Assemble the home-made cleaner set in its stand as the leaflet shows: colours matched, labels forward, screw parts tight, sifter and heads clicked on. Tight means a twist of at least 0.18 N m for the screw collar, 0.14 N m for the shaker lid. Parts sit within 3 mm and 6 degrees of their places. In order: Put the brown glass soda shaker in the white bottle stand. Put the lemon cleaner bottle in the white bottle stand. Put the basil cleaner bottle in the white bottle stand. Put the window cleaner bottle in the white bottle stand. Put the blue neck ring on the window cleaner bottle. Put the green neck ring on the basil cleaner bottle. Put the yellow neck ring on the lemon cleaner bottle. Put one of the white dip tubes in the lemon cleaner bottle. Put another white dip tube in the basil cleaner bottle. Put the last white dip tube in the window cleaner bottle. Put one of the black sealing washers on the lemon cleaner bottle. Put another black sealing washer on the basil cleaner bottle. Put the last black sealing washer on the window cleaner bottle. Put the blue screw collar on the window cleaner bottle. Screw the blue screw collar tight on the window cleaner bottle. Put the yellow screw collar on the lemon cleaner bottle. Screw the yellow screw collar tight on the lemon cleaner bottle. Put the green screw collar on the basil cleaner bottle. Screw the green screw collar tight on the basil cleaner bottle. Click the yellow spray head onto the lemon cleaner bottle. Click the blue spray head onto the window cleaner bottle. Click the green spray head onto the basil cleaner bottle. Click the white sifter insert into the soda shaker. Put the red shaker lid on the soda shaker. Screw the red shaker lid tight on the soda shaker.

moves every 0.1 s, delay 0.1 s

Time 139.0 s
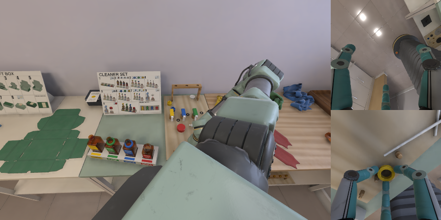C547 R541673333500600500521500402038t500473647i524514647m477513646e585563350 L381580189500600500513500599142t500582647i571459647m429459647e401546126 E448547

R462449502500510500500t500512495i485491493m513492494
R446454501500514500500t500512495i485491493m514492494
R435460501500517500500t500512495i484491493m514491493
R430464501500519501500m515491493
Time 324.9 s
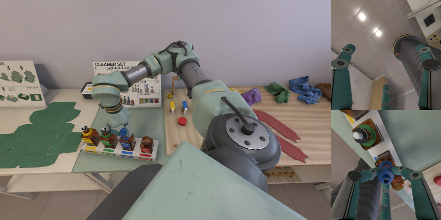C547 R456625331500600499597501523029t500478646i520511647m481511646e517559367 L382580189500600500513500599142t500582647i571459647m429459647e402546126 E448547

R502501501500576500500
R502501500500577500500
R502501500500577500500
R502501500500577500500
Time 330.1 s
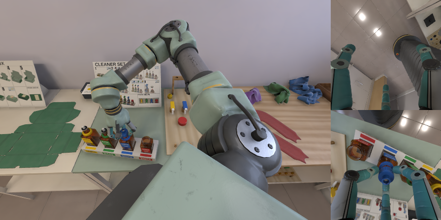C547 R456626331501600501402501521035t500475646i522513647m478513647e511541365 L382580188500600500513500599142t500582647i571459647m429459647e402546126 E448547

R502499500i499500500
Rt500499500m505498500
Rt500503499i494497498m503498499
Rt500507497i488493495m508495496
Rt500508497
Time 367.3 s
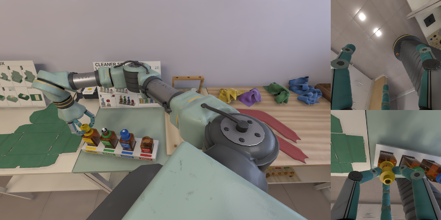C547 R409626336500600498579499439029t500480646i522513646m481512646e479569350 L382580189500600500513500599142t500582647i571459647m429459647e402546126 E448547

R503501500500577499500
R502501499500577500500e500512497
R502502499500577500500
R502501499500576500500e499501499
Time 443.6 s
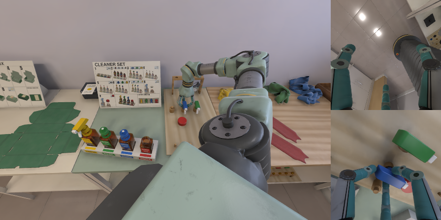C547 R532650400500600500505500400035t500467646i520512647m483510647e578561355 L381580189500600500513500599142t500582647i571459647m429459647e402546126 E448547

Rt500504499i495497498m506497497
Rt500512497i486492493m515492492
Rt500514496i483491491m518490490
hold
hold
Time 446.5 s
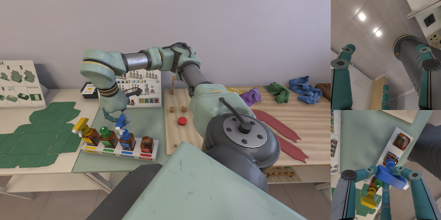C547 R456608333501600506486506401030t500470645i519510646m484509646e515561366 L382580188500600500513500599142t500582647i571459647m429459647e402546126 E448547

R500511499
hold
hold
hold
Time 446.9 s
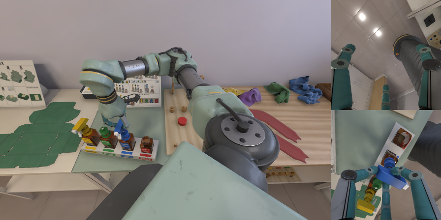C547 R455612332501600505486506401030t500471645i518510646m484509646e514563366 L382579188500600500513500599142t500582647i571459647m429459647e402546126 E448547

hold
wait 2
R503499501
hold
Ri482495492m518494491
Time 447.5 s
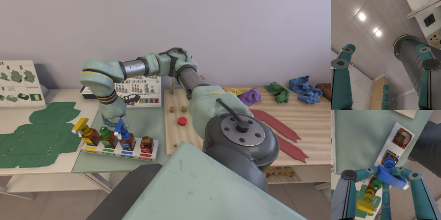C547 R456612333501600505486506401030t500471645i518510646m484509646e514563366 L382580188500600500513500599142t500582647i571459647m429459647e402546126 E448547

hold
hold
R502501501
R502503501500501500500
R503505501500502500500
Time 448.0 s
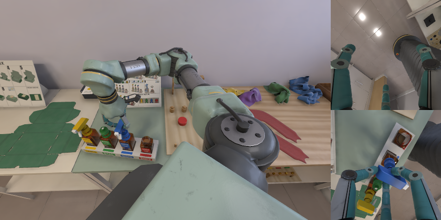C547 R456613333501600505486506401030t500471645i518511646m484510646e515563366 L382580188500600500513500599142t500582647i571459647m429459647e402546126 E448547

R503506501
hold
hold
hold
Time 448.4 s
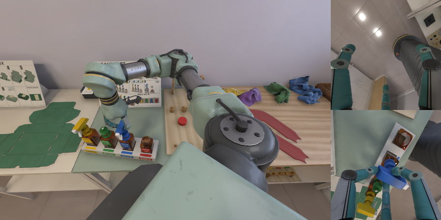C547 R456615333501600505485506401030t500471645i518511646m484510646e515564366 L382580188500600500513500599142t500582647i571459647m429459647e402546126 E448547

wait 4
R501500500
R501502500500501501500
R500505499t500509497i482494491m519494490
R500506499
R501507500
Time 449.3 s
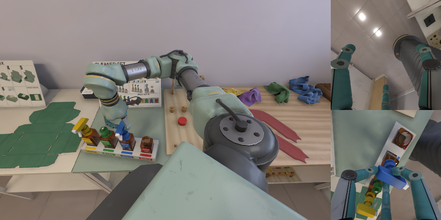C547 R456616333501600505484505401030t500471645i518511646m484510646e515565366 L382580188500600500513500599142t500582647i571459647m429459647e402546126 E448547

R501507500
R501508500t500510497i480494491m520494490
R501498500t500513495i477492488m523492487
Rt500514494i476492487m524492486
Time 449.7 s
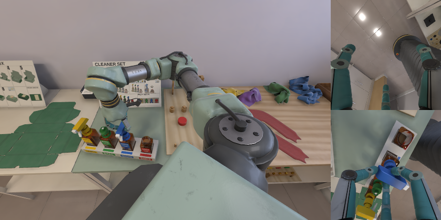C547 R456617333500600505484505401030t500471645i518511645m484510646e515566366 L382580189500600500513500599142t500582647i571459647m429459647e402546126 E448547

hold
Rt500513495m524491486
hold
hold
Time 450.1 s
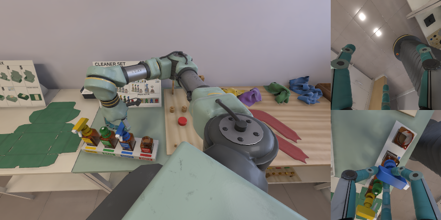C547 R456617333501600505484505401030t500472645i518511646m484510646e515566366 L382580188501600500513500599142t500582647i571459647m429459647e402546126 E448547

R502498500t500513495i474490486m525490485
R502501500
R501504500
R501507500
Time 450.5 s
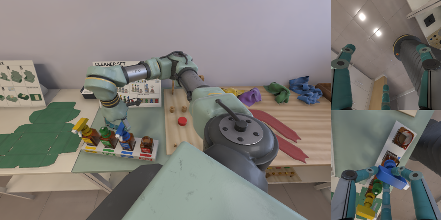C547 R456617333500600505484505401029t500472645i518511646m485510646e515566366 L382579188500600500513500599142t500582647i571459647m429459647e402546126 E448547

R501509500i475491487m526490485
R501509500
Ri476492487m524491486
hold
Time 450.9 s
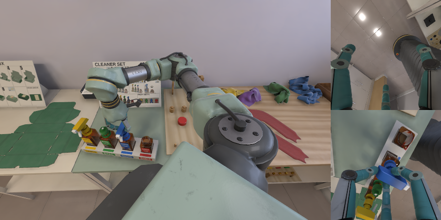C547 R455619333500600505484505402029t500472645i518511645m485510646e515567366 L382580189500600500513500599142t500582647i571459647m429459647e402546126 E448547

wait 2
R501499500
hold
Ri475493488
hold
R501499500
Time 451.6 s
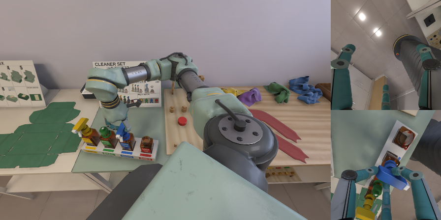C547 R456618333501600505484505401029t500472645i519511645m485510646e516567366 L382580188500600500513500599142t500582647i571459647m429459647e402545126 E448547

hold
Ri474493487m525491486
hold
Rt500511496i478491489m522490488
Rt500505499i489497496m511496496
Rt500499500i500500501m500500499
Rt500498500i501501500m499501500
Rt500497500i502502500m498501500
Rt500497500i503502500m497502500
Rt500490501i511507500m486508500
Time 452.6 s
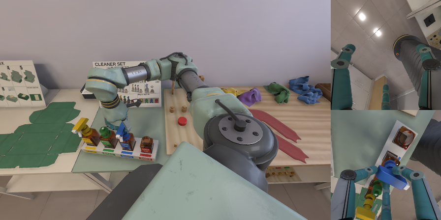C547 R456618333501600505484505401035t500469645i521512646m482511646e515567366 L382580188500600500513500599142t500582647i571459647m429459647e402546126 E448547

Rt500490501i515509500m484509500
Rt500494501i512507500m487507500
Rt500499500i505503500
R502498500t500501500
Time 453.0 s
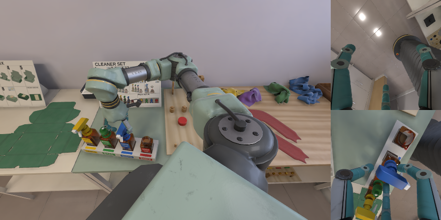C547 R456619333501600505484505401063t500460646i535520646m468519646e516567366 L382580188500600500513500599142t500582647i571459647m429459647e402546126 E448547

R503489500
R505476501t500500501m499500500
R516469509499499500500t500499500
R531469521499498500500i501500500m499500500
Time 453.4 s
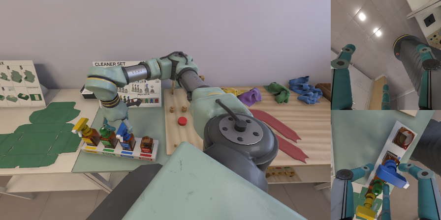C547 R456615333500600505484505401064t500460647i535520646m466520646e517564366 L382580188500600500513500599142t500582647i571459647m429459647e402546126 E448547

R548480533499497500500t500499500
R560493541499496500500t500499500m498501500
R567505545499496500500
R569512547499496500500t500499500i501501500
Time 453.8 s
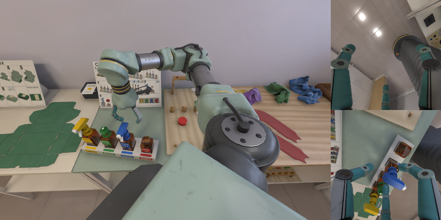C547 R470609343500600504487504401066t500459647i535520646m465520646e538560368 L382580188500600500513500599142t500582647i571459647m429459647e402546126 E448547

R569515547499496500500
R569516546499496500500t500499500
R568518546499496500500t500499500
R568520545499496500500t500498500i501501500m499501500
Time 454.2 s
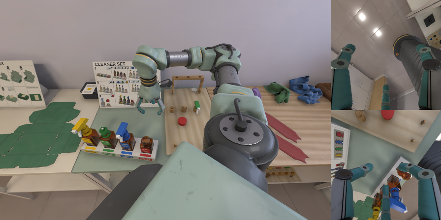C547 R491614358500600503492503400067t500458647i536521646m464521646e564559362 L382579188500600500513500599142t500582647i571459647m429459647e402546126 E448547

R567523546500496500500
R567524545500496500500i502501500m498501500
R567525545500496500500
R566526545500496500500t500499500
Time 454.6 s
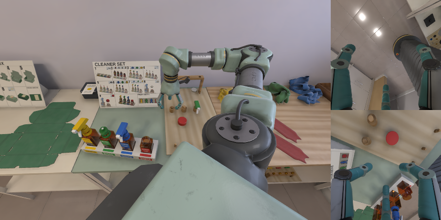C547 R512622373500600502496502400070t500457646i537522646m463522646e582556353 L381579189500600500513500599142t500582647i571459647m429459647e401545126 E448547

R566527544500496500500
R564528544500496500500t500499500m499501500
R561527541
R556525537500497500500
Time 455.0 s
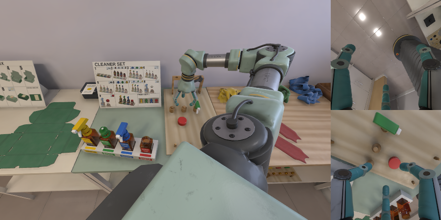C547 R532631388499600500501500400072t500456646i538522646m462522646e589553348 L381579189500600500513500599142t500582647i571459647m429459647e401545126 E448547

R548522531500497500500
R540518526t500499500i501501500
R531513520
R523509515501499499500
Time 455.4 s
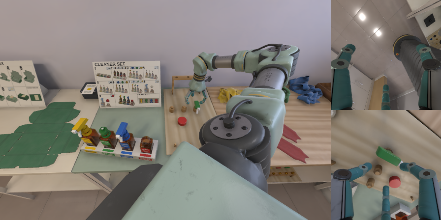C547 R547638398499600500504500400073t500456646i538522646m462522646e589553348 L381579189500600500513500599142t500582647i571459647m429459647e401545126 E448547

R514505509
hold
R503500501500500500500
hold
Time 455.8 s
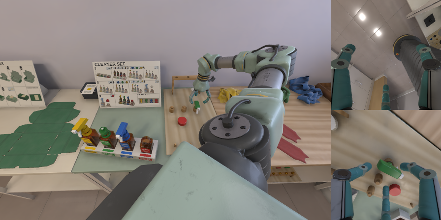C547 R552640401500600500504500400073t500455646i538523646m462523646e589553348 L381579189500600500513500599142t500582647i571459647m429459647e401545126 E448547

hold
hold
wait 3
R498498498
hold
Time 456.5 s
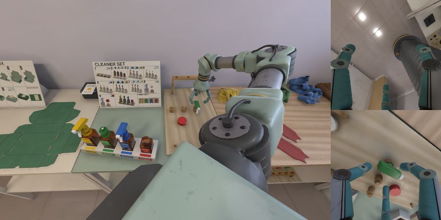C547 R552640402500600500504500400073t500455646i538523646m462523646e589553348 L381579189500600500513500599142t500582647i571459647m429459647e401545126 E448547

hold
R500499498
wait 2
R501500499
R501508499
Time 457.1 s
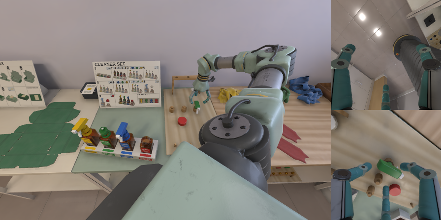C547 R552641401500600500504500400073t500455646i538523646m462523646e589553348 L381579189500600500513500599142t500582647i571459647m429459647e401545126 E448547

R502516499500499500500
R502523499
R501524499
R501517499
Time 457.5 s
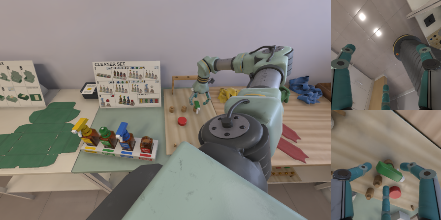C547 R552646401500600500505500400073t500455646i538523646m462523646e587555350 L381579189500600500513500599142t500582647i571459647m429459647e401545126 E448547

hold
hold
R500499499
hold
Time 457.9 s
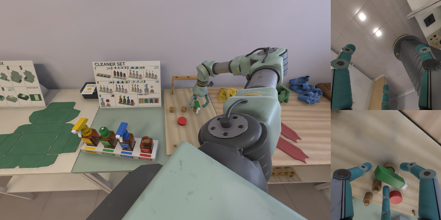C547 R552649401500600500505500400073t500455646i538523646m462523646e586556350 L381579189500600500513500599142t500582647i571459647m429459647e401545126 E448547

Rt500505500i496497500m504497500
hold
Rt500505500
Rt500505500i496498500m504498500
Rt500505500i496498500m504498500
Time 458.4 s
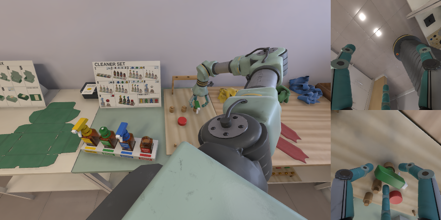C547 R552649401500600500505500400064t500460647i535520646m465520646e586556350 L381579189500600500513500599142t500582647i571459647m429459647e401545126 E448547

Rt500505500m504498500
Rt500505500i496498500m504498500
Rt500505500i496498500m504498500
Rt500505500m504498500
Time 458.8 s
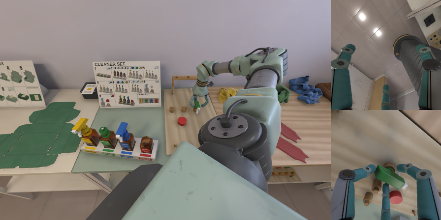C547 R552649401500600500505500400053t500467647i531518646m470518646e586556350 L381579189500600500513500599142t500582647i571459647m429459647e401545126 E448547

Rt500505500i497498500m503498500
Rt500499500i497498500m503498500
Rt500499500i497498501m503498501
Ri497498501m503498501
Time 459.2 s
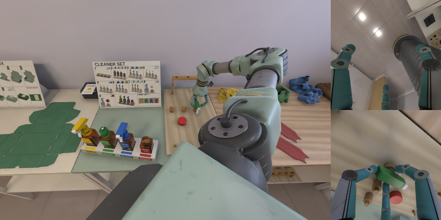C547 R552649401500600500505500400046t500468647i527516646m474515646e586556350 L381579189500600500513500599142t500582647i571459647m429459647e401545126 E448547

Ri496498500m504498500
Ri495497500m505497500
Ri495497500m505497500
Ri496497500m505497500
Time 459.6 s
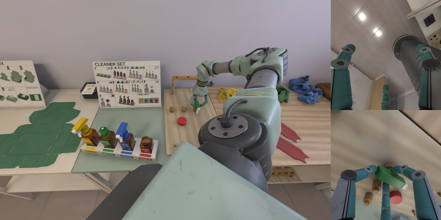C547 R552649401500600500505500400040t500468647i523513647m478513647e586556350 L381579189500600500513500599142t500582647i571459647m429459647e401545126 E448547

Ri495497500m505497500
Ri495497500m505497500
Ri495497500m501499500
Rt500508497i491495495m509495495
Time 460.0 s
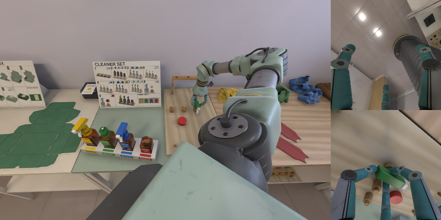C547 R552649401500600500505500400034t500467647i519510647m482510648e586556350 L381579189500600500513500599142t500582647i571459647m429459647e401545126 E448547

Rt500516494i483491489m518490489
Rt500516495i483491490m519490489
hold
Rm518491491
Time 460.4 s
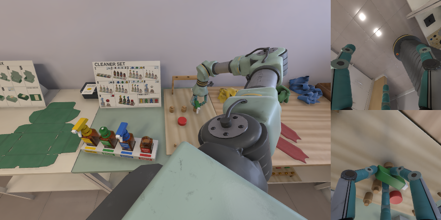C547 R552649401500600500505500400030t500470646i517509646m483509646e586556350 L381579189500600500513500599142t500582647i571459647m429459647e401545126 E448547

hold
Ri484492492
hold
R500490498
R500475498
R497458496t500515494i482491490m519490489e512493491
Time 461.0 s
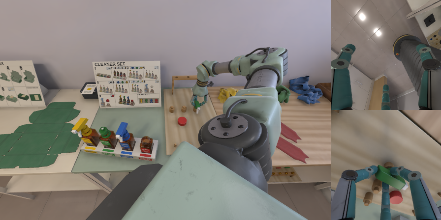C547 R552648401500600500505500400030t500470646i517509646m483509646e587555349 L381579189500600500513500599142t500582647i571459647m429459647e401545126 E448547

R491446493e514492490
R480441488501501500500
R465441481501502500500t500516494i479490489m522489488
R452448473t500518493i477488487m524487486
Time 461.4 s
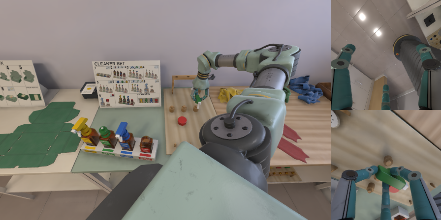C547 R548632399499600501505501400030t500471646i517509646m483509646e591552346 L381579189500600500513500599142t500582647i571459647m429459647e401545126 E448547

R442455468500503499500i477488486m524487485
R437460465500503500500
R434463463501503500500
R434465462501503500500
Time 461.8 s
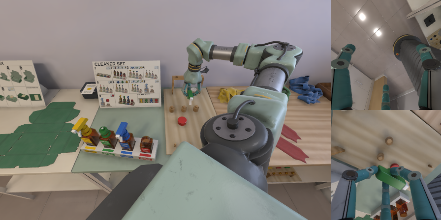C547 R530618390500600501502501400029t500471646i517509646m483509646e587553349 L381579189500600500513500599142t500582647i571459647m429459647e401545126 E448547

R433466462501503500500
R432468462501503500500e453510530
R431471462500503500500e445507531
R430474461500503500500
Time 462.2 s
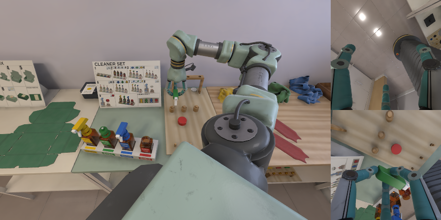C547 R509608378500600503498503400029t500471646i517509646m483509646e574556358 L381579189500600500513500599142t500582647i571459647m429459647e401545126 E448547

R430477461501504500500
R430480460i476490486m524488485
R429482460501503500500
R428486459501503500500
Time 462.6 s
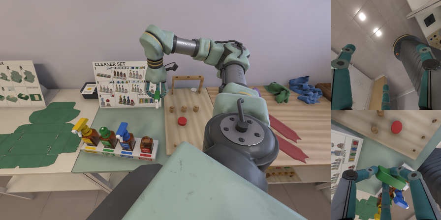C547 R486601365501600504495504400029t500472646i517509646m483509646e552557366 L382579189500600500513500599142t500582647i571459647m429459647e402545126 E448547

R427489459501504500500
R427493459
R428495459501503501500e417495497
R429498459501503501500e419494491
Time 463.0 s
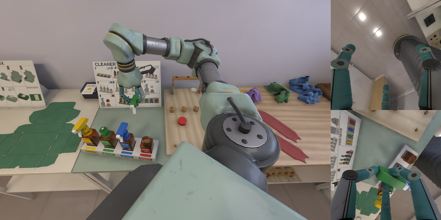C547 R463598352501600505491505401029t500472646i517509646m483509646e525557368 L382579188500600500513500599142t500582647i571459647m429459647e402545126 E448547

R429499460501503501500
R436506464501503501500
R445517469501503501500
R461527477m525489485
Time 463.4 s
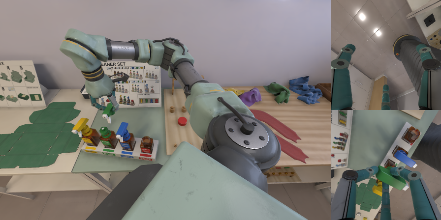C547 R441599340501600506488506401029t500472646i517509646m483509646e502556363 L382580188500600500513500599142t500582647i571459647m429459647e402546126 E448547

R476534486
R489532493
R497526498e495512497
R501517500
